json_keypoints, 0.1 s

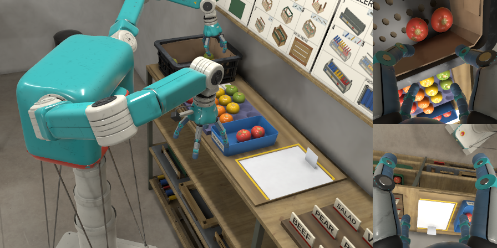R 449 -178 285, 0 0 -100, 0 100 0, 126, tips 0 -73 123, 72 0 123, 0 72 123, -72 0 123. L 350 645 185, 23 3 -97, 42 90 13, 79, tips 0 46 123, 46 0 123, 0 -46 123, -46 0 123. Base. Camera 605 -1138 1011, -17 80 -57, 97 23 4
{"right": {"points": [449.3, -177.6, 404.9, 449.1, -250.6, 284.8, 449.1, -104.5, 285.0], "thumb": [0.0, -72.6, 123.2], "index": [72.4, 0.0, 123.3], "middle": [0.0, 72.4, 123.3], "ring": [-72.4, 0.0, 123.3]}, "left": {"points": [322.7, 641.2, 301.2, 371.6, 689.4, 191.0, 329.3, 600.4, 178.1], "thumb": [0.0, 46.4, 123.1], "index": [46.1, 0.0, 123.1], "middle": [0.0, -46.3, 123.0], "ring": [-46.1, 0.0, 123.0]}, "base": [0.0, 0.0, 0.000]}

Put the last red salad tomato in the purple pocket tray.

{"right": {"points": [449.6, -177.4, 404.8, 449.4, -250.4, 284.7, 449.4, -104.3, 284.8], "middle": [0.0, 72.3, 123.3]}, "left": {"points": [324.2, 681.5, 274.3, 368.7, 734.6, 164.3, 340.3, 639.8, 152.3], "thumb": [0.0, 46.1, 123.0], "index": [46.4, 0.0, 123.1], "middle": [0.0, -47.2, 123.0], "ring": [-46.5, 0.0, 123.0]}}
